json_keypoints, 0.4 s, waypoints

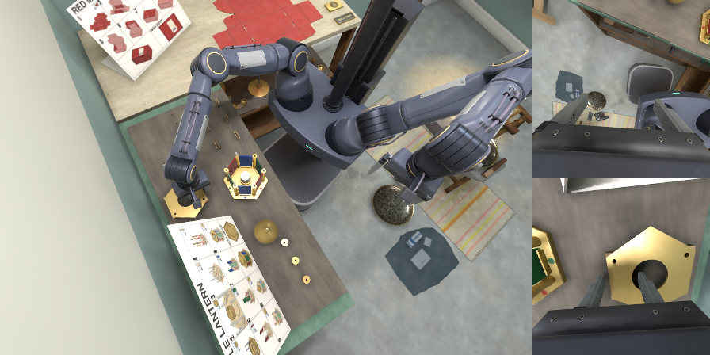R 632 -96 41, 0 0 -100, 96 -27 0, 55. L 266 341 304, 0 0 -100, 0 -100 0, 110. Base. Camera 662 223 908, -27 -20 -94, -70 71 5
{"right": {"points": [632.2, -95.6, 160.9, 596.4, -86.2, 40.8, 668.3, -106.0, 41.0]}, "left": {"points": [266.7, 341.4, 424.4, 266.5, 276.4, 304.4, 266.4, 406.4, 304.4]}, "base": [0.0, 0.0, 0.000]}

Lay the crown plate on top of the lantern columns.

{"right": {"points": [632.2, -96.1, 150.1, 622.2, -92.9, 30.1, 642.5, -98.5, 30.1]}, "base": [0.0, -0.2, 0.000]}
